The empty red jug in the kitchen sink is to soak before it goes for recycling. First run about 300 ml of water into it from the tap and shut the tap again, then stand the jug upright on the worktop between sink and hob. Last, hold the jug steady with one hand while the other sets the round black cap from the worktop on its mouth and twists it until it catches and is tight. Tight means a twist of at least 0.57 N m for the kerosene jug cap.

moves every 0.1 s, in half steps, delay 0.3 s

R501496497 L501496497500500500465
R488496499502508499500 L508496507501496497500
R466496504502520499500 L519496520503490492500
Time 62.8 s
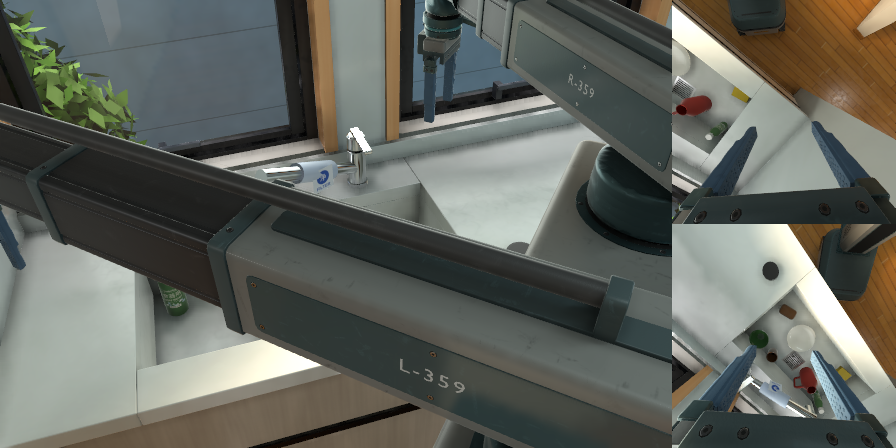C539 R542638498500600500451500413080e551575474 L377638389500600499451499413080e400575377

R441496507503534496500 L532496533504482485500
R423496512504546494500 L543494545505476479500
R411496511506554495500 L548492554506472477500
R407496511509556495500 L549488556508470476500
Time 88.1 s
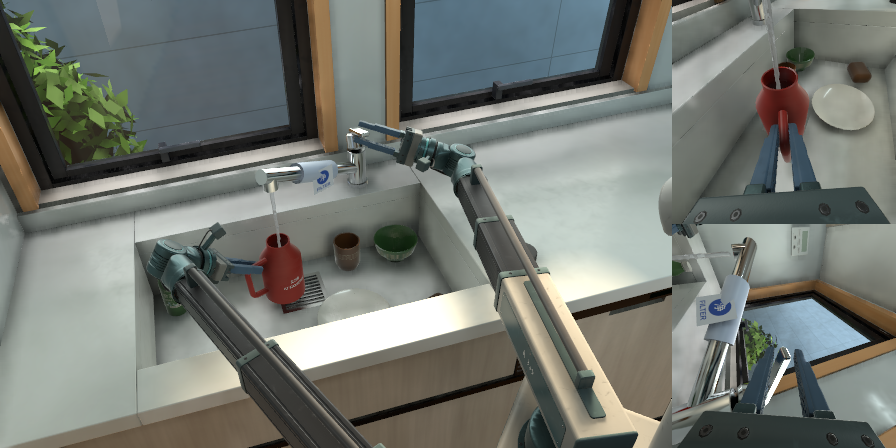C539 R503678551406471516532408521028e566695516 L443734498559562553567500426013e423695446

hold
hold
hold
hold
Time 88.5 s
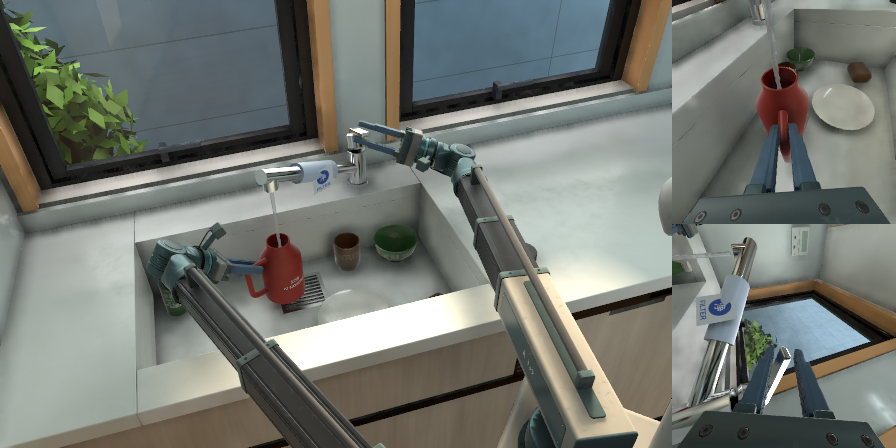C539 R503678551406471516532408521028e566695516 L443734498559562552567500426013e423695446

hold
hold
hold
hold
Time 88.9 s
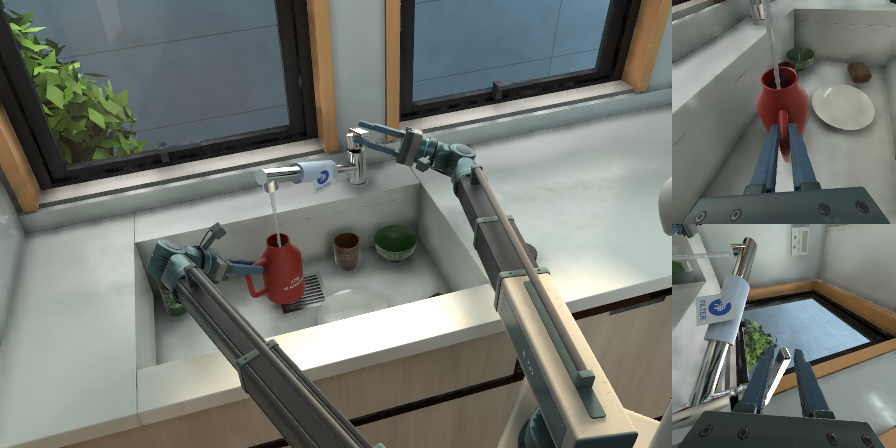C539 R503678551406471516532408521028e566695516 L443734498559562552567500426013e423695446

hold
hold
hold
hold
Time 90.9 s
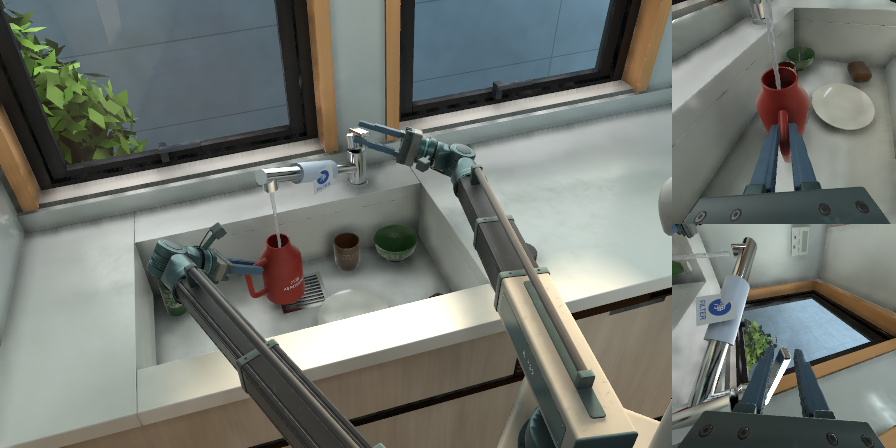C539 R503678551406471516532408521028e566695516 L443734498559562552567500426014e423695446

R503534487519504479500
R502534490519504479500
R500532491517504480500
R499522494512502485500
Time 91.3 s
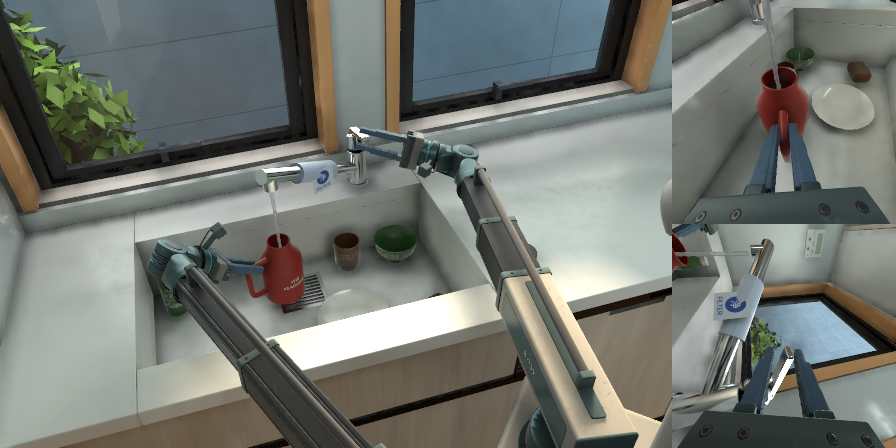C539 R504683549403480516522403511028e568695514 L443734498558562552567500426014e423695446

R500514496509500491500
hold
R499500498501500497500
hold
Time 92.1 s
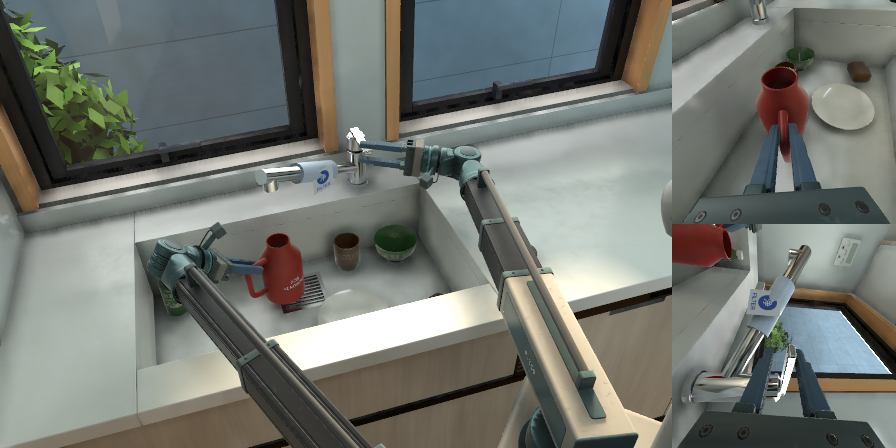C539 R504690548402491516509400499029e569695513 L443734498558562552567500426014e423695446

R592502456475500499540 L503490483504504498500
R591514445461500497540 L501488479501506497500
R587522441453502495540 L500490478501506497500
R582526436448502495540 L500492478504506498500
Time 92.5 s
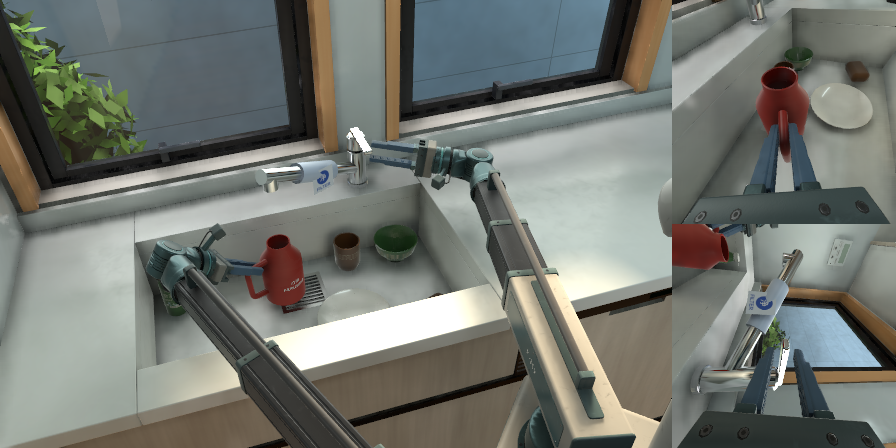C539 R516689544402489517512401505028e581695507 L443735497560562551565500424014e423695445

R584526435446502496535 L502490477504506498500
R584526435446502496500 L502490477503506496500
R581526434449504497500 L503490479503506496500
R583528433446504496500 L503492479504506498500
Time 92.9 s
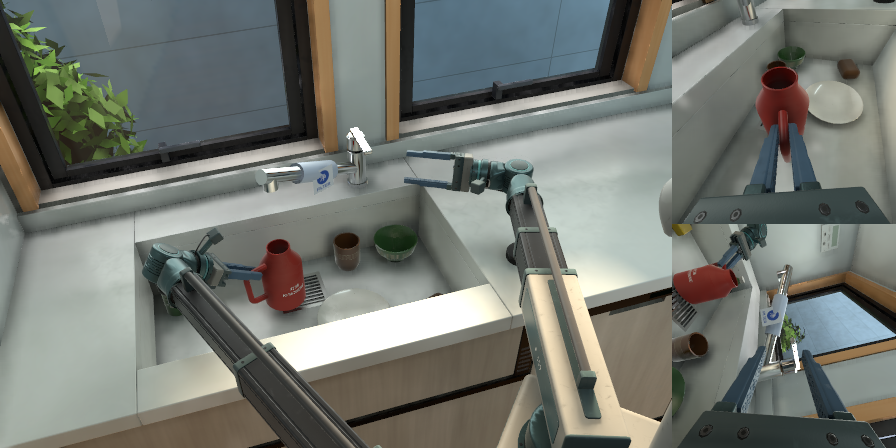C539 R533694533402497520510407535059e593695495 L443734493562562549562500422014e421695443

R584528431445506497500 L502492477502508499500
R584528431445508497500 L501492475501508497500
R584528431445508497500 L502492477501506497500
R582528432445508498500 L503492479502504499500
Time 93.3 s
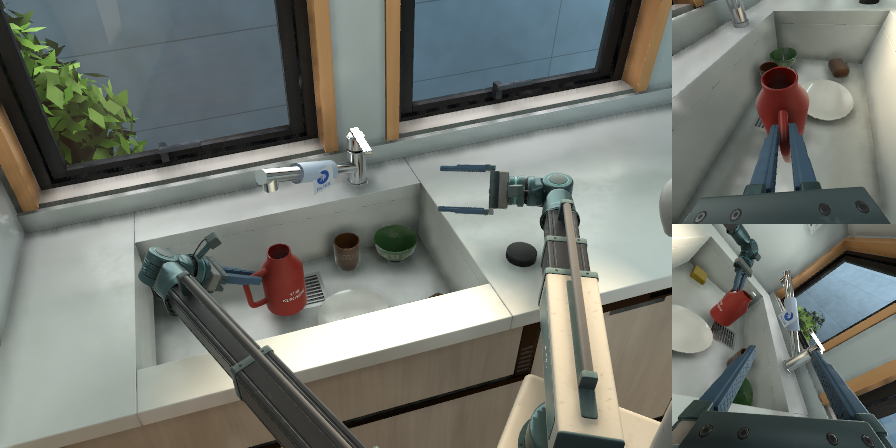C539 R553701518403509522510431572080e610695477 L444734488565561546558500419014e420695440

R581526430445510498500 L502492481502504499500
R579524431447510498500 L500492487502504499500
R573522436450508498500 L501492493
R556518451462506499500 L502492495501502497500
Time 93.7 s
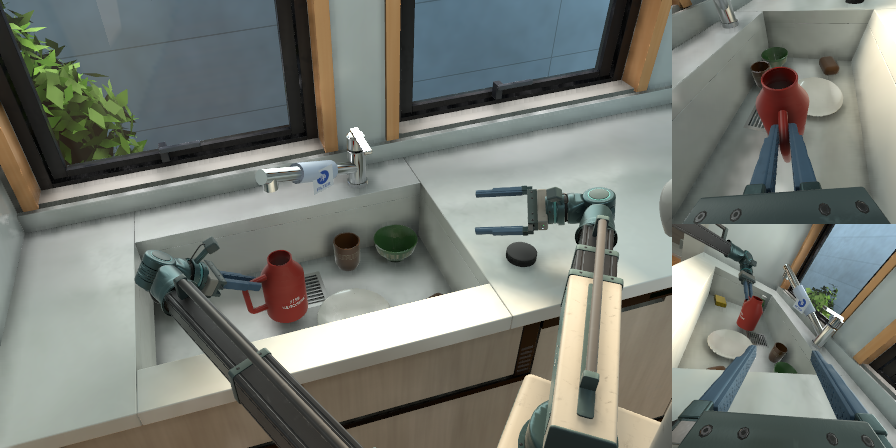C539 R571708503405520522515466593080e623695464 L444734483567561543554500416014e419695438

R536510469477504498500
R516504483490502498500
R505500493497500499500
hold
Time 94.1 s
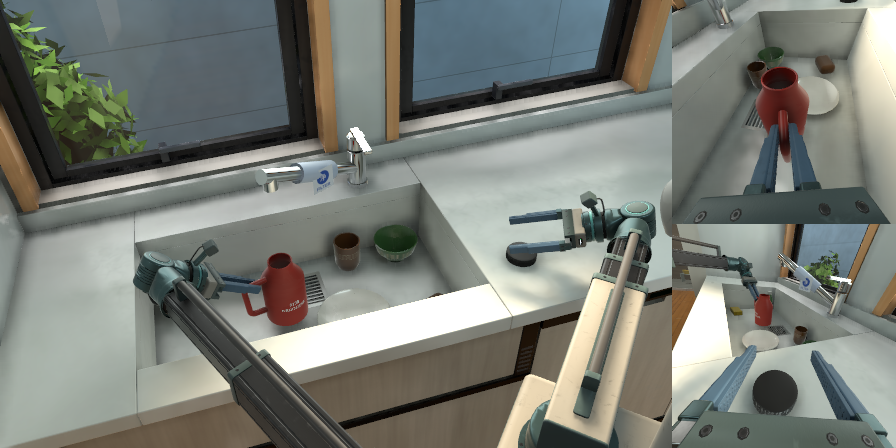C539 R585713492406527521521497598080e632695456 L444734482568561541552499415014e419695438

hold
hold
hold
R501494497 L502492499
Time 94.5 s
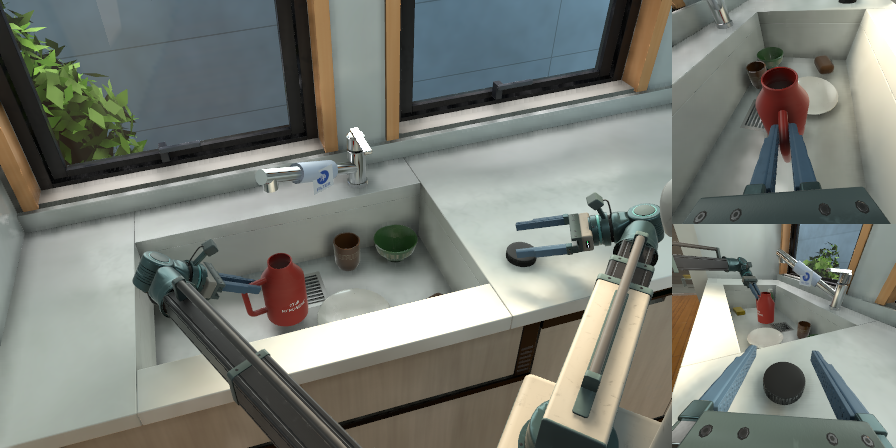C539 R586713490406528520521500598080e633695456 L444734482568561541552499415014e419695438

hold
hold
hold
R501498497 L501494497
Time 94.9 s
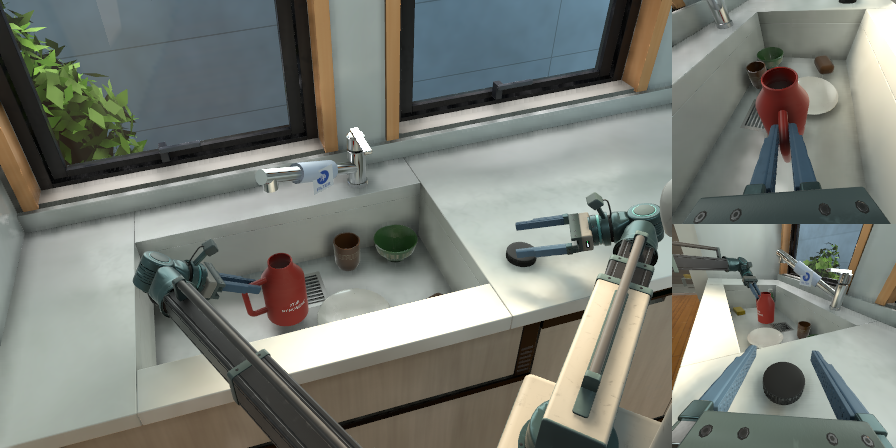C539 R586713490406528520521500598080e633695456 L444734482568561541552499415014e419695438

R501506497e500508500 L501502497e499508498
R501510497e500514500 L501506497e499514498
R501506497e500510500 L499504498e499510498
Re500502500 Le499502498
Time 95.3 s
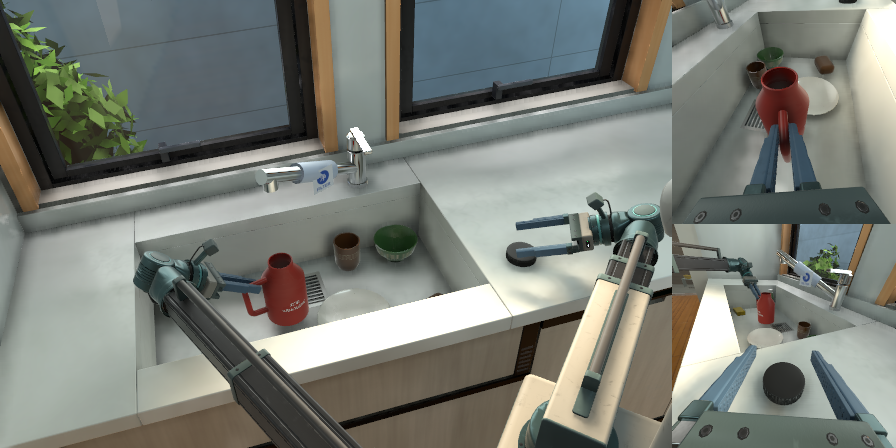C539 R586714490406528520521500598080e633696456 L444734482567561541553499415014e419696438

hold
L501492497
hold
R501498497
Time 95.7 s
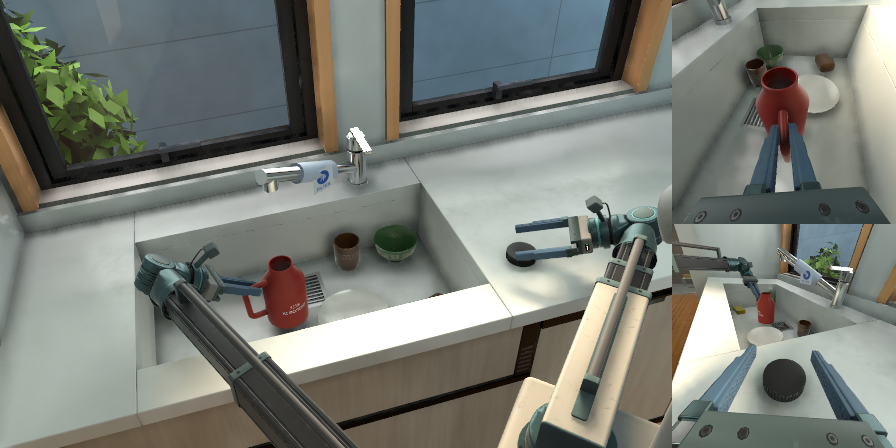C539 R586715490406528520521500598080e633697456 L444736482567561541552499415014e419697438

R499508498498500496500
R500520500497500490500
R501528502497500486500
R503530501496500484500
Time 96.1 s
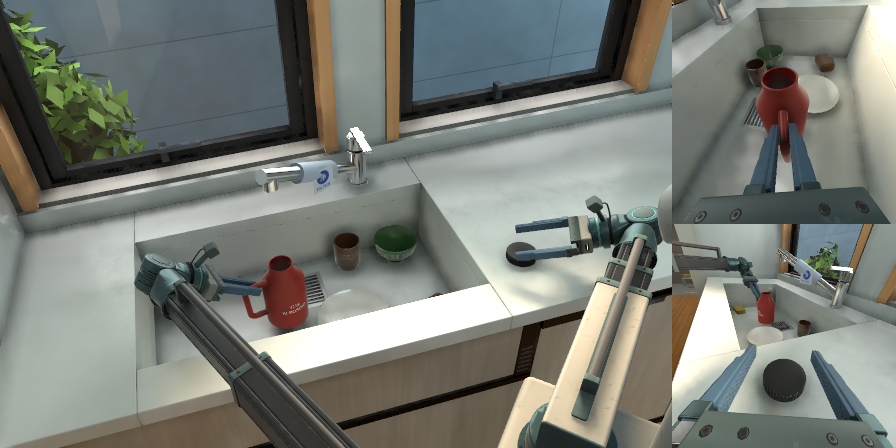C539 R586716490406529520521500598080e632697456 L444736482567561541552499415014e419697438

R502526499498500487500
R501516497500500491500
R501508497499500494500
hold
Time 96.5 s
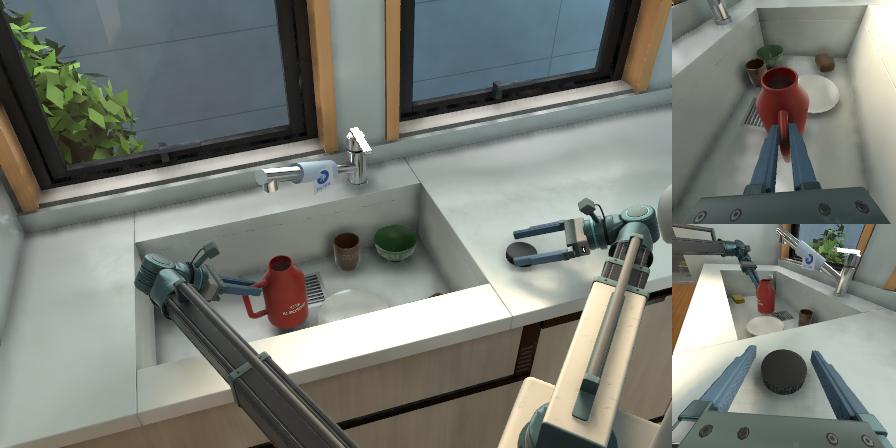C539 R586722491410539519521501598080e631697457 L444736482567561541552499415014e419697438

hold
R501496497500500500460
R501496497500500500460
R501496497500500500460
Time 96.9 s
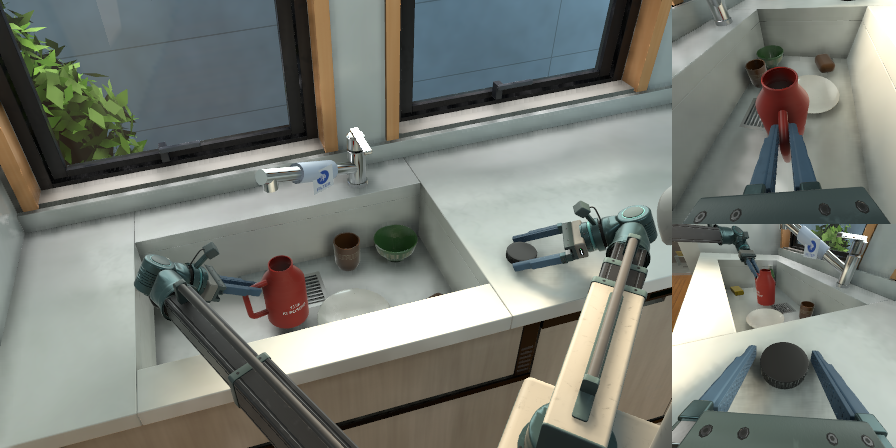C539 R586724491411542519521500598080e630697457 L444736482568561541553499415014e419697438

hold
R501496497500500500460
R501496497500500500490
R501496497502500499490
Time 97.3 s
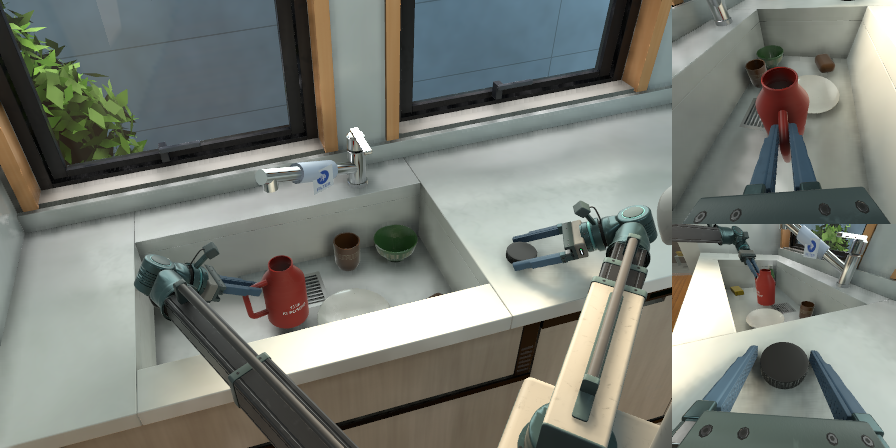C539 R586724491411542519521500598063e630697457 L444736482568561541552499415014e419697438

R501496497502500499490
hold
hold
hold
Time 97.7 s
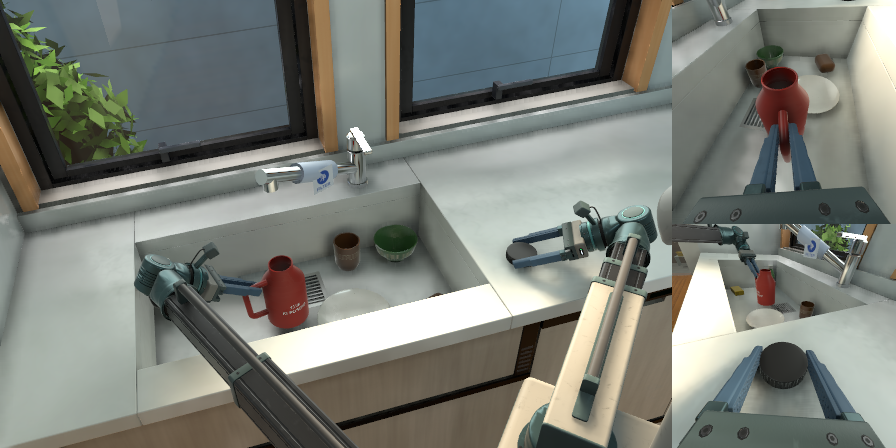C539 R586724491411542519521500598062e630697457 L444736482568561541552499415014e419697438

hold
hold
R501494497 L501490497
R501488497e500490500 L501484497e499490498
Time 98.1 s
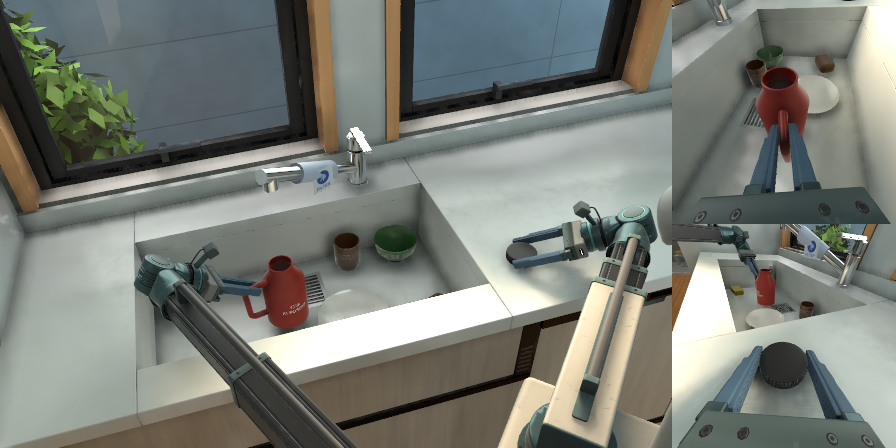C539 R586724491411542519521500598062e630697457 L444736482568561541552499415014e419697438

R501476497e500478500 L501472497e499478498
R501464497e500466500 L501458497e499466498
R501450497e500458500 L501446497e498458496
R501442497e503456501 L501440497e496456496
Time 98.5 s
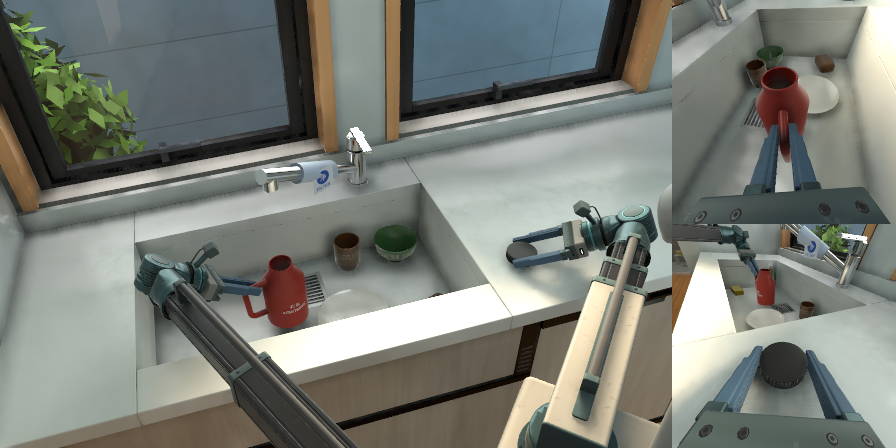C539 R586723491411542519521500598062e630695457 L444735482568561541553499415014e419695438

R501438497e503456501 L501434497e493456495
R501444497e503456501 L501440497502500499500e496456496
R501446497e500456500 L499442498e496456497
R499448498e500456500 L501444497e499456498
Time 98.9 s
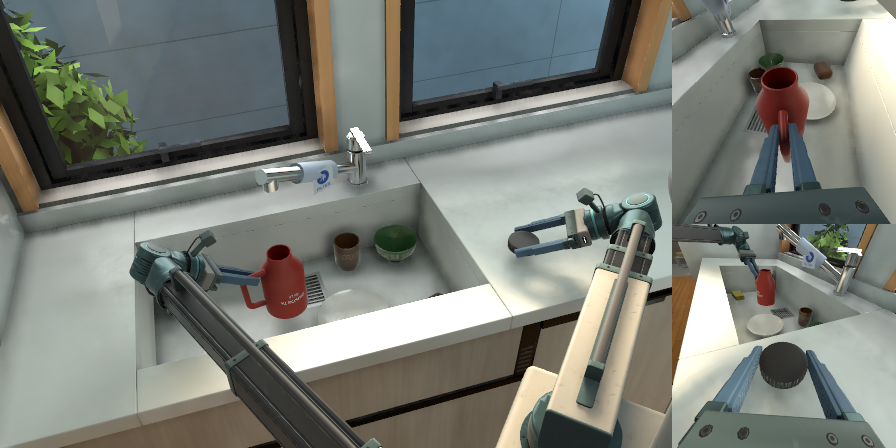C539 R586713491411541519521500598063e630686457 L444725482568560542553499415014e419686438

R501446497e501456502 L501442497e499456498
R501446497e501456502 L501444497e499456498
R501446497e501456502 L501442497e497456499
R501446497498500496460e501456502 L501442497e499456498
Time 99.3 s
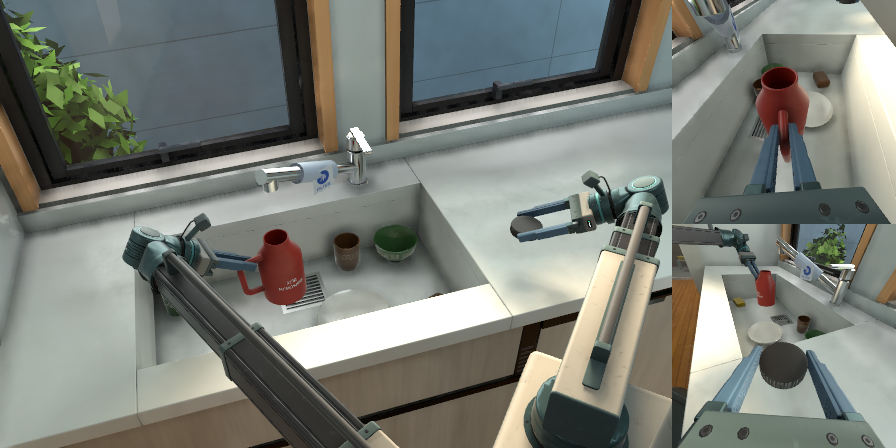C539 R586703491411541519521500598063e630676457 L444715482568560542552500415014e419676437

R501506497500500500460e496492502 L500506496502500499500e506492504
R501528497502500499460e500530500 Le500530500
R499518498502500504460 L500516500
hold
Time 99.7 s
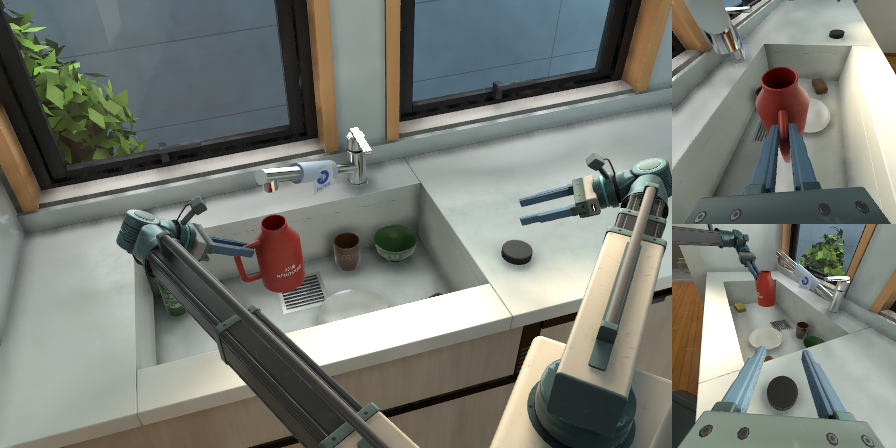C539 R586694491411541519521500598052e630668457 L444706482569559542552500415014e419668437

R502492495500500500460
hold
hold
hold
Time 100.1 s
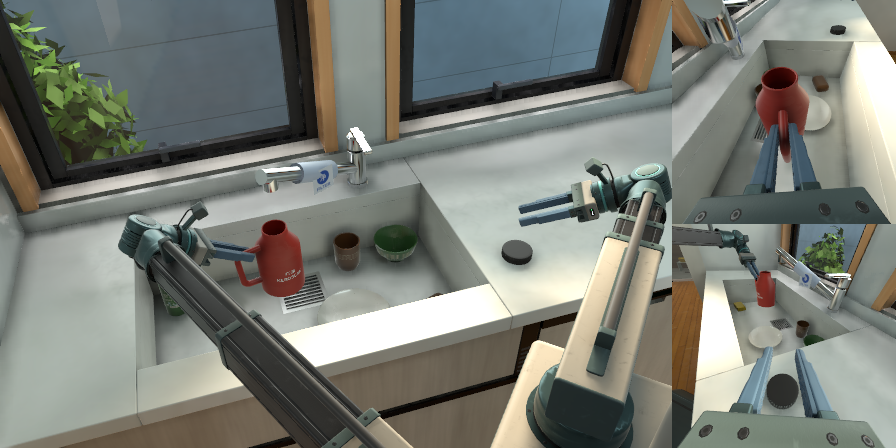C539 R586698491411540520521500598018e630672456 L444710482568560542552500415014e419672437

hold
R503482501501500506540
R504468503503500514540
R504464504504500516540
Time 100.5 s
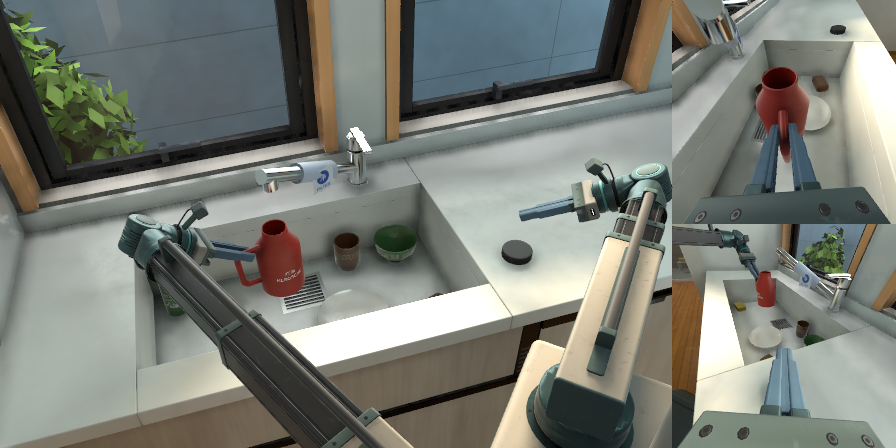C539 R586698491411540519521500598000e630672456 L444710482568560542552500415014e419672437

R504466503503500514540
R504478498502500508540
R503488496502500504540
R501494497501500502540
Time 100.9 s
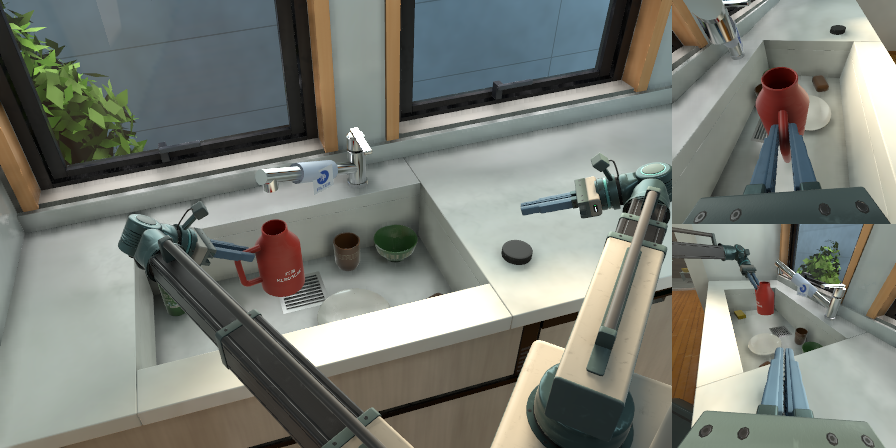C539 R587692492407532520521500598016e633672458 L444710482568560542552500415014e419672437

R499496498500500500528
hold
hold
hold
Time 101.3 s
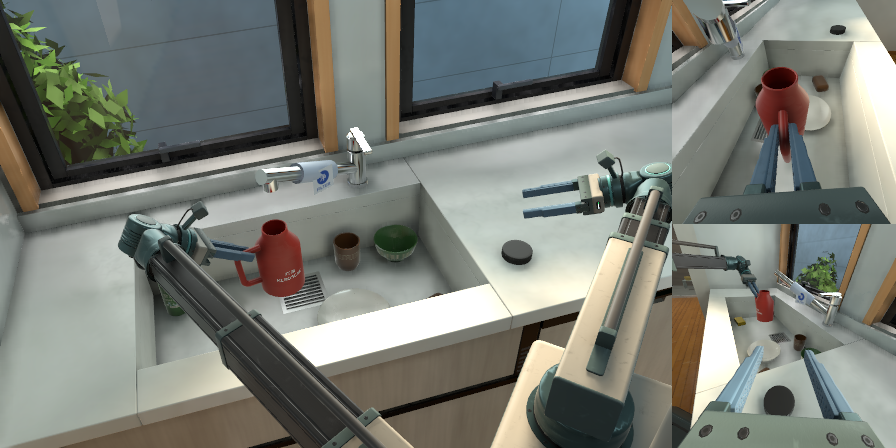C539 R587691492407529520521500598074e633672458 L444710482568560542552500415014e419672437

R501500497 L501496497
R501510497e500514500 L501508497e498514501
R501526497e500530500 L501522497e500530500
R501542497e500540500 L501538497e501540502
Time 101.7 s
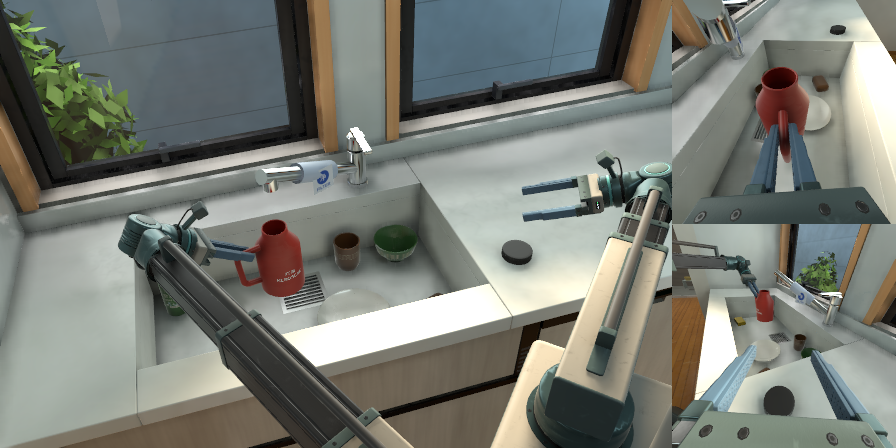C539 R587691492407529520521500598080e633672458 L444710482568560542552500415014e419672437

R501552497e498544501 L501548497e504544503
R501552497e498546501 L501548497e504546503
R501550497e500544500 L501546497e501544502
R501546497e500544500 L501542497504500494500e498544501
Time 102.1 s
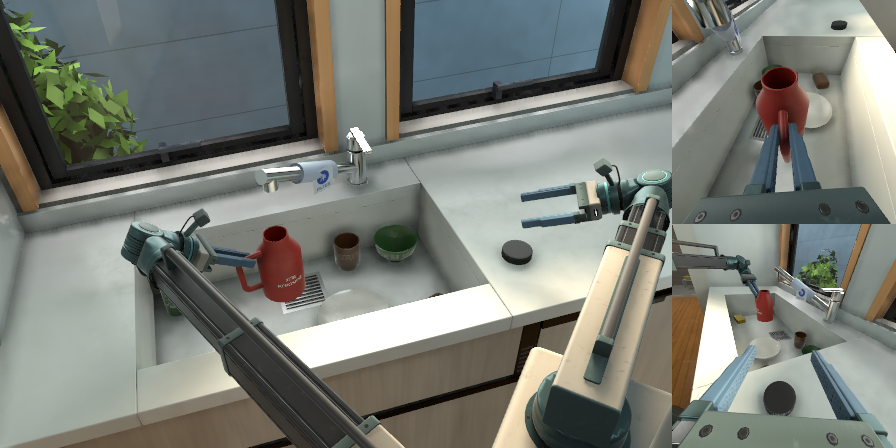C539 R587698492407530520521500598080e633680458 L444717482568561542552500415014e419680438

R501546497e500544500 L501544497e498544501
R503544496e500544500 L501542497e497544499
R503536496e502544499 L501534497e496544497
R501522497e502534499 L501520497e494534496
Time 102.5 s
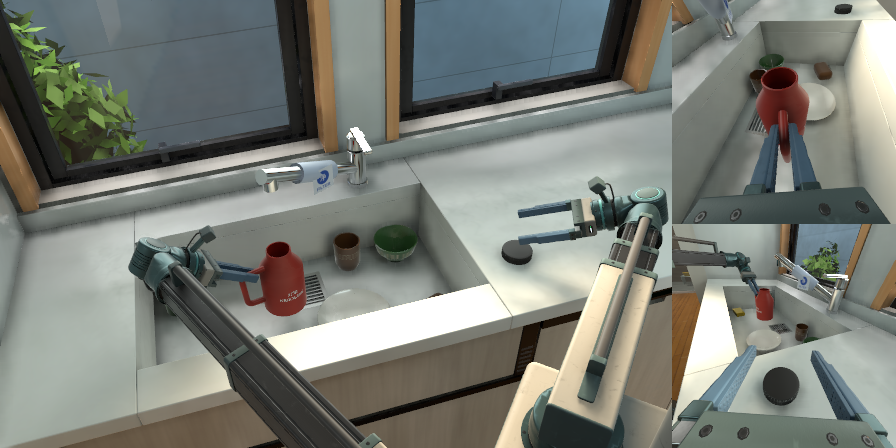C539 R587709492407531520521500598080e633690458 L444728482567561541552500415014e419690438

hold
hold
hold
R501496497
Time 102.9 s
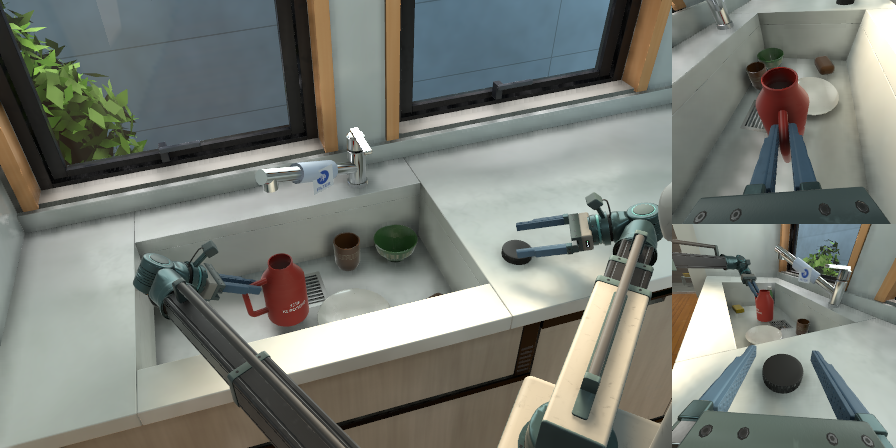C539 R587716492406529520521500598080e633697458 L444735482568560542552500415014e419697437

hold
R499500498501500497500
R493510499499500494500
R489520501496500488500
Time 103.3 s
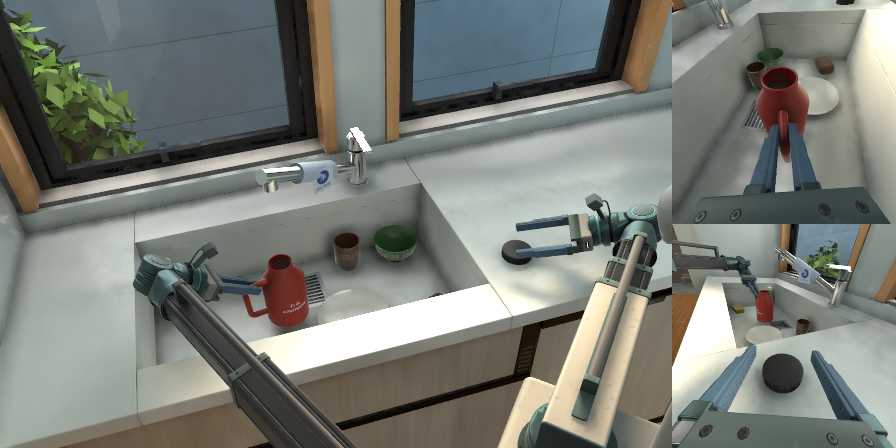C539 R587716492406529520521500598080e633697458 L444735482568560542552500415014e419697437

R491528500496500484500
R496530500496500484500
R497522499498500487500
R501512497500500491500
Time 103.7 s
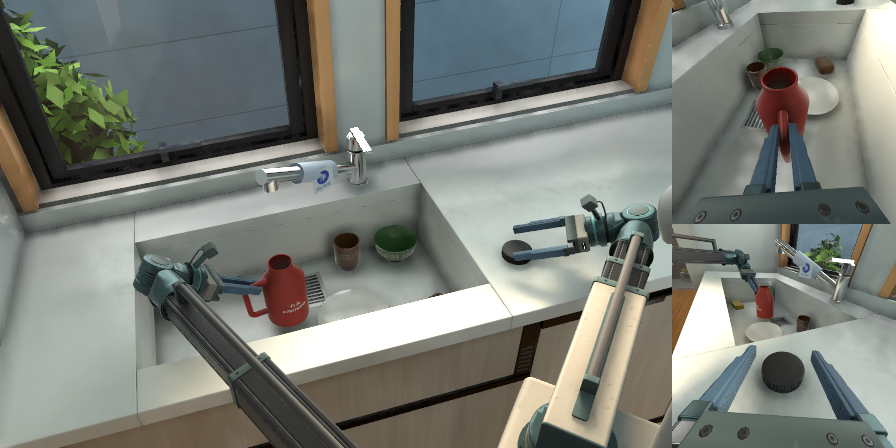C539 R585719493408535520521500598080e631697458 L444735482568560542552500415014e419697437

hold
R501498497
R501496497500500500460
R501496497500500500460
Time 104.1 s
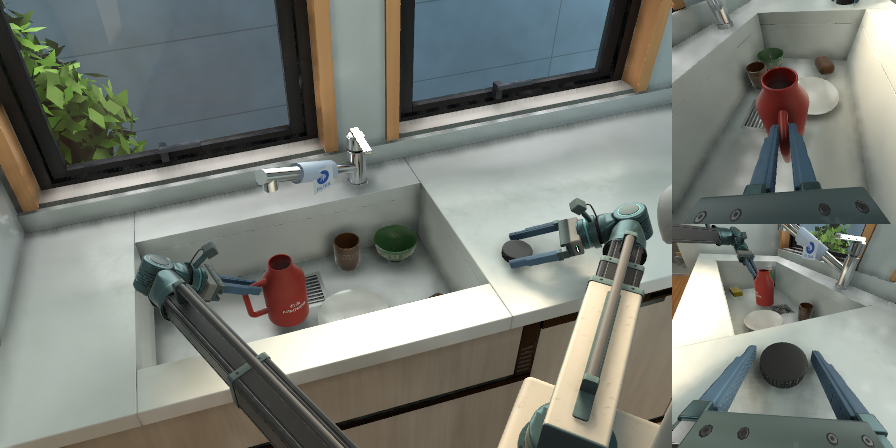C539 R585724493411542519521500598080e629697458 L444735482568560542552500415014e419697437

R501496497500500500460
hold
hold
R501496497500500500460
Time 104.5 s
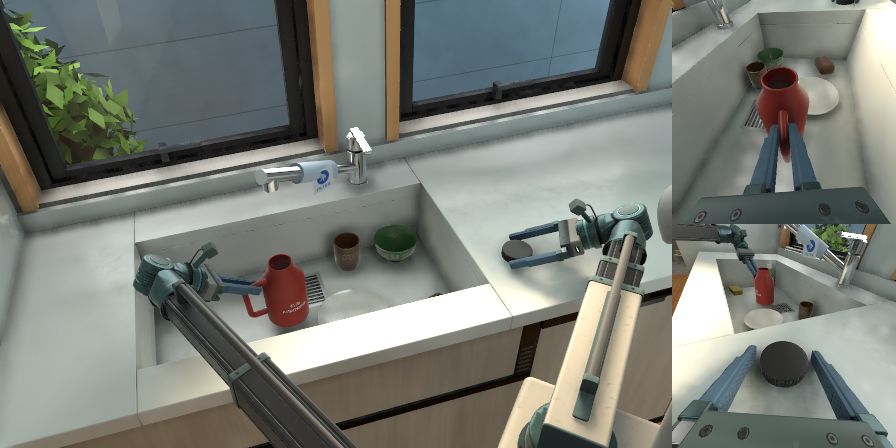C539 R585724493411542519521500598080e629697458 L444735482568560542552500415014e419697437

R501496497500500500490
R501496497500500500490
R501496497500500500490
hold
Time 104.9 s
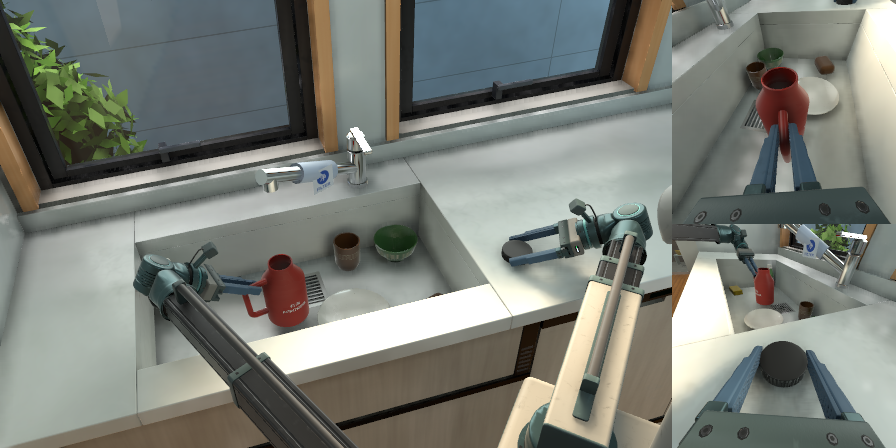C539 R585724493411542519521500598062e629697458 L444735482568560542552500415014e419697437

hold
hold
hold
R502494499 L499490498
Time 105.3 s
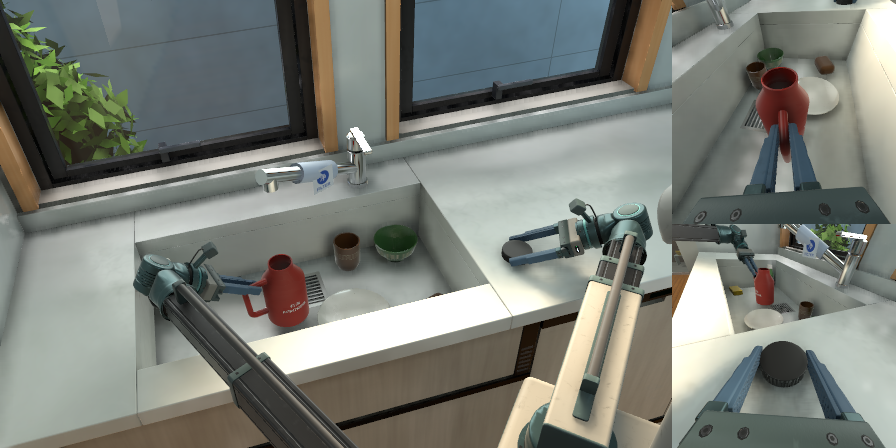C539 R585724493411542519521500598062e629697458 L444735482568560542552500415014e419697437

R502488499e500490500 L499484498e497490499
R501476497e500478500 L501472497e499478498
R500462496e499466498 L503458496e499466498
R501452497e500460500 L501448497e497460499
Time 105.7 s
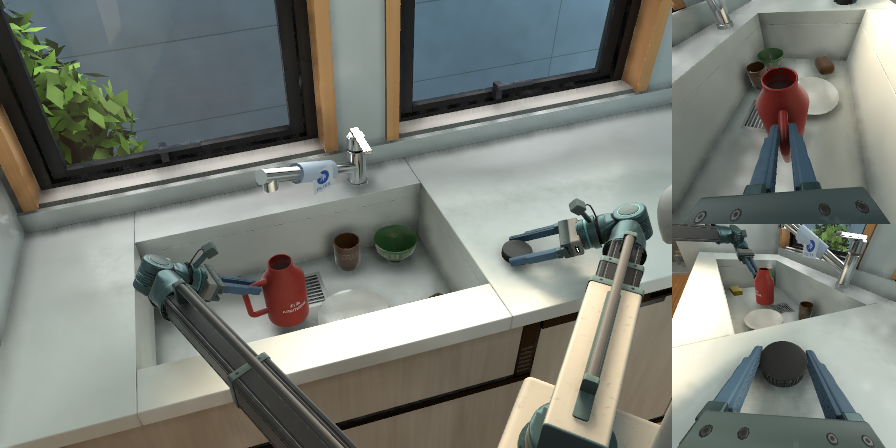C539 R585724493411542519521500598062e629697459 L444735482568560542552500415014e418697438

R501442497e503456501 L501440497e495456498
R501440497e503454501 L501436497e494454496
R501442497e502456499 L500438496e495456498
R501446497e500456500 L499444498e497456499
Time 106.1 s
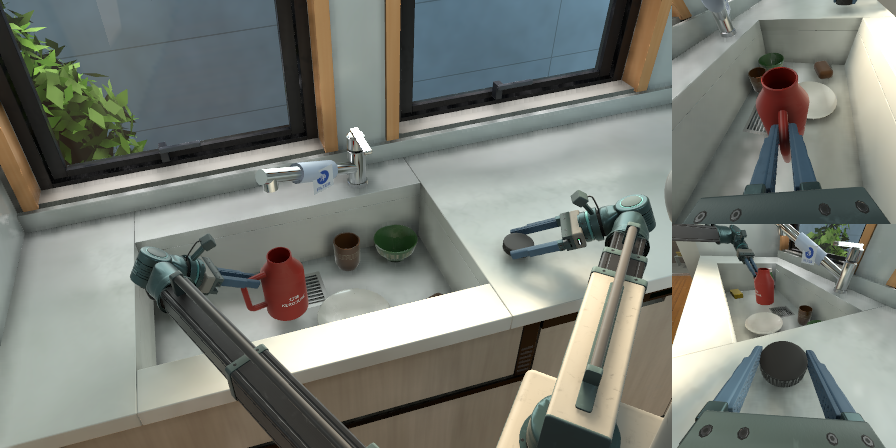C539 R585718493411542519521500598062e629691458 L444728482568560542552500415014e419691437

R501446497e500456500 L501442497e497456499
R501446497e500456500 L501442497e499456498
R501446497e500456500 L501442497e497456499
R501448497e500456500 L501444497e498456501
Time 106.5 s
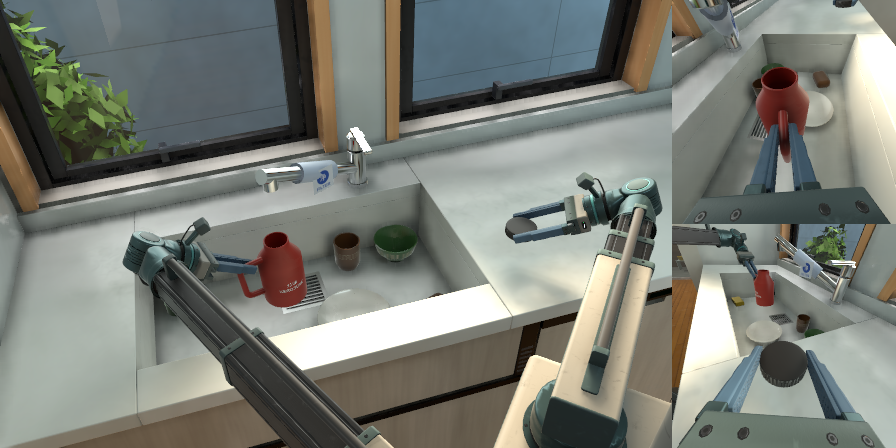C539 R585705493411541519521500598062e629678458 L444716482569559542552500415014e418678437

R501448497e500456500 L501444497e499456498
R501448497e500456500 L501444497e500456500
R501448497e500456500 L501444497e497456499
R501448497e500456500 L501442497e497456499
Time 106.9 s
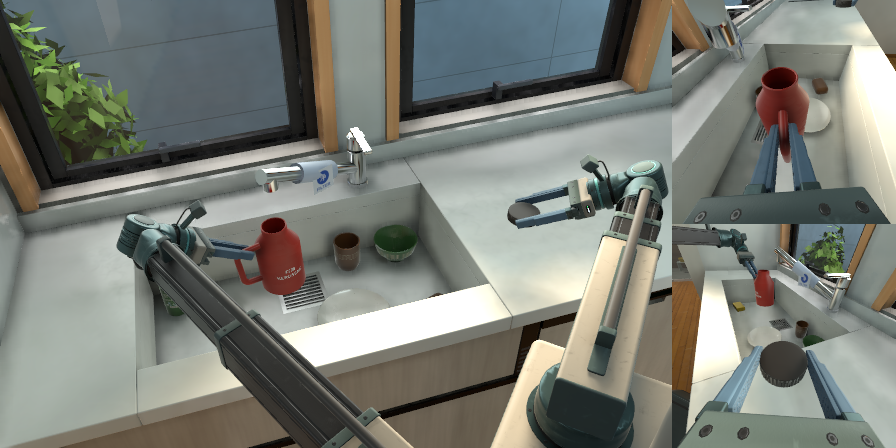C539 R585697493411541519521500598062e629671458 L444708482569558542552500415014e418671437

R501448497e500456500 L501444497e500456500
R501456497e497456499 L501452497e501456502
R501468497e497464499 L501464497e503464501
R501482497e497482499 L501478497e503482501
